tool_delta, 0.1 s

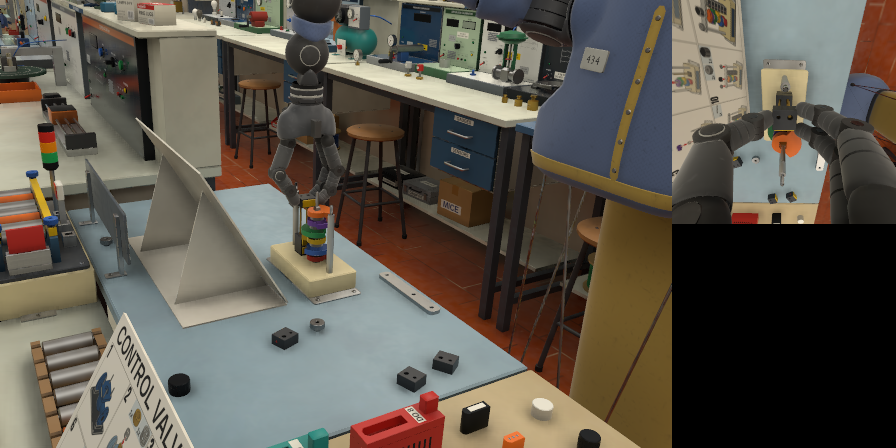R -45 406 1180, 0 100 0, 89 0 46, 26, tips 0 -24 176, 15 24 178, -15 25 178. Base. Camera 567, 1 37 93, 100 -3 0

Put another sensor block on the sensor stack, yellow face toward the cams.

R500499522500500500486t500518493i500485495m500486495 B500500500
